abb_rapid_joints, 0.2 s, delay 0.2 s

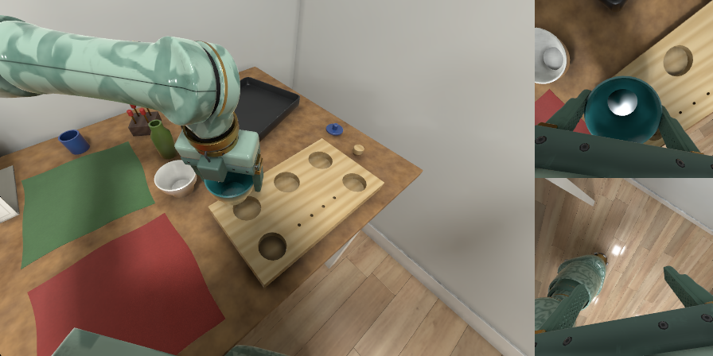R joints 39 142 -28 118 162 -92 25, 312 -477 266, 0 0 -100, 0 -100 0, 110. L joints 114 40 -94 129 121 -105 123, 428 130 120, 17 0 -99, -1 -100 0, 91. Torso joints 216. Base. Head 11 51. Camera 196 15 442, 61 12 -78, 20 -98 0
T_ROB_R: MoveAbsJ [39.1,142.2,-27.7,117.6,162.2,-91.9,24.9], vmax, fine, tool0;
T_ROB_R: g_MoveTo 110.0;
T_ROB_L: MoveAbsJ [113.8,39.6,-93.7,129.4,121.2,-105.3,122.7], vmax, fine, tool0;
T_ROB_L: g_MoveTo 91.0;
Set_torso [215.6];
Set_base [0.0,0.0,0.0];
Set_head [11.4,51.5];

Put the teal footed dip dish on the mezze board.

T_ROB_L: MoveAbsJ [109.2,35.3,-95.8,128.0,114.2,-103.0,124.8], vmax, fine, tool0;
T_ROB_L: g_MoveTo 86.3;
